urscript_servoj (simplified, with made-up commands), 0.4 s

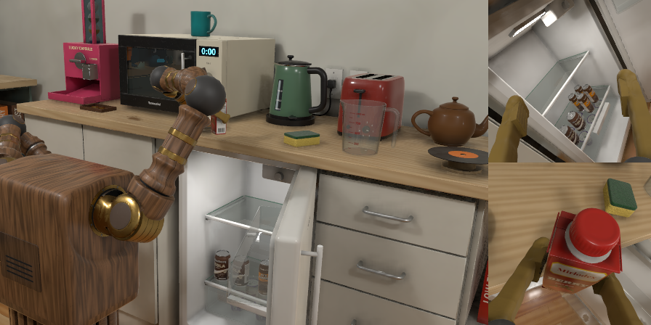R joints 156 21 62 101 92 91 95, 479 -167 959, 71 -44 -54, -53 -85 0, 44. L joints 120 53 29 142 -56 45 120, 401 92 673, 63 -78 -7, -75 -57 -33, 100. Torso joints 24. Camera -761 -1001 1237, 83 49 -27, 52 -85 3
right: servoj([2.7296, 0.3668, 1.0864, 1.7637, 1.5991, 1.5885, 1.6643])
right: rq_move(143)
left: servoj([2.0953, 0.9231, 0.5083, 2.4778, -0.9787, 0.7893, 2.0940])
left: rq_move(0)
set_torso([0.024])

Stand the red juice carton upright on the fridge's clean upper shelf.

right: servoj([2.7564, 0.3858, 1.1034, 1.9126, 1.6338, 1.6015, 1.7835])
right: rq_move(153)
left: servoj([2.0957, 0.9229, 0.5077, 2.4787, -0.9768, 0.7906, 2.0922])
